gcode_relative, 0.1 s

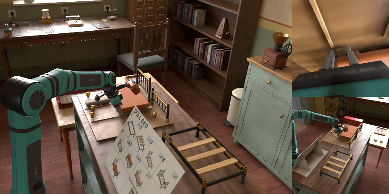R 646 317 31, 29 -5 -96, 16 99 0, 35. Base. Camera 13 -867 889, 49 72 -49, 83 -55 3

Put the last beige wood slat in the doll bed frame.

G91 G1 X0.2 Y-0.1 Z-0.6
